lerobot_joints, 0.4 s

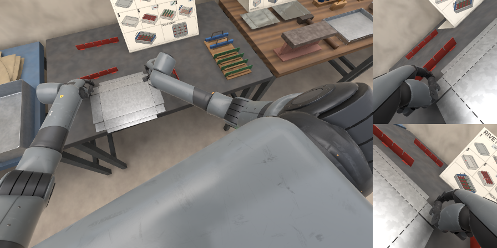R joints 23 19 -31 73 4 -48 39, 670 -173 808, 9 1 -100, 100 1 9, 0, tips 35 77 94, 30 110 120, 6 40 65, -13 38 60. L joints 40 18 -35 52 34 -38 7, 728 147 806, 7 -3 -100, -94 34 -8, 0, tips 35 -77 95, 30 -110 120, 6 -41 64, -13 -38 60. Torso joints 726. Base. Camera 102 -30 1458, 36 -21 -91, -50 -87 0
{"right_j1.pos": 23.4, "right_j2.pos": 19.1, "right_j3.pos": -30.9, "right_j4.pos": 73.3, "right_j5.pos": 3.9, "right_j6.pos": -48.1, "right_j7.pos": 38.8, "right_grip.pos": 0, "right_thumb_x.pos": 35.3, "right_thumb_y.pos": 76.9, "right_thumb_z.pos": 94.1, "right_index_x.pos": 29.5, "right_index_y.pos": 109.8, "right_index_z.pos": 120.4, "right_middle_x.pos": 5.6, "right_middle_y.pos": 40.1, "right_middle_z.pos": 64.6, "right_ring_x.pos": -13.0, "right_ring_y.pos": 37.7, "right_ring_z.pos": 59.6, "left_j1.pos": 40.0, "left_j2.pos": 18.1, "left_j3.pos": -35.2, "left_j4.pos": 52.3, "left_j5.pos": 33.6, "left_j6.pos": -37.9, "left_j7.pos": 7.1, "left_grip.pos": 0, "left_thumb_x.pos": 35.4, "left_thumb_y.pos": -77.3, "left_thumb_z.pos": 94.5, "left_index_x.pos": 29.5, "left_index_y.pos": -109.8, "left_index_z.pos": 120.4, "left_middle_x.pos": 5.6, "left_middle_y.pos": -40.5, "left_middle_z.pos": 64.4, "left_ring_x.pos": -13.0, "left_ring_y.pos": -37.5, "left_ring_z.pos": 59.5, "t1.pos": 726.5, "forward.pos": 0.0, "left.pos": 0.0, "turn_left.pos": 0.0}

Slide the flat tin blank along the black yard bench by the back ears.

{"right_j1.pos": 23.4, "right_j2.pos": 18.9, "right_j3.pos": -30.9, "right_j4.pos": 72.5, "right_j5.pos": 3.7, "right_j6.pos": -47.4, "right_j7.pos": 38.9, "right_grip.pos": 0, "right_thumb_x.pos": 35.2, "right_thumb_y.pos": 76.8, "right_thumb_z.pos": 94.1, "right_index_x.pos": 29.5, "right_index_y.pos": 109.8, "right_index_z.pos": 120.4, "right_middle_x.pos": 5.6, "right_middle_y.pos": 40.0, "right_middle_z.pos": 65.1, "right_ring_x.pos": -12.9, "right_ring_y.pos": 37.3, "right_ring_z.pos": 60.2, "left_j1.pos": 39.9, "left_j2.pos": 17.8, "left_j3.pos": -35.3, "left_j4.pos": 51.8, "left_j5.pos": 33.4, "left_j6.pos": -37.4, "left_j7.pos": 7.1, "left_grip.pos": 0, "left_thumb_x.pos": 35.4, "left_thumb_y.pos": -77.1, "left_thumb_z.pos": 94.7, "left_index_x.pos": 29.5, "left_index_y.pos": -109.8, "left_index_z.pos": 120.4, "left_middle_x.pos": 5.6, "left_middle_y.pos": -40.6, "left_middle_z.pos": 64.4, "left_ring_x.pos": -12.8, "left_ring_y.pos": -37.5, "left_ring_z.pos": 59.5, "t1.pos": 726.5, "forward.pos": 0.1, "left.pos": 0.0, "turn_left.pos": 0.0}
